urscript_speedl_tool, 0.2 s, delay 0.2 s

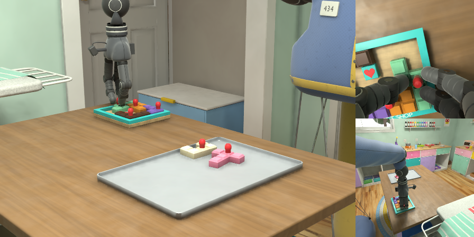R -173 357 1505, 0 100 0, -43 0 90, 15, tips 0 -20 176, 15 18 178, -15 18 178. Camera 408, 0 27 96, 100 1 0

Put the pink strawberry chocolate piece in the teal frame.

speedl(in_tool([-0.004, -0.001, -0.031, 0.00, 0.00, 0.00]), a=5)
rq_move(228)
set_thumb([0.000, 0.000, 0.000])
set_index([0.000, 0.000, 0.000])
set_middle([0.000, 0.000, 0.000])
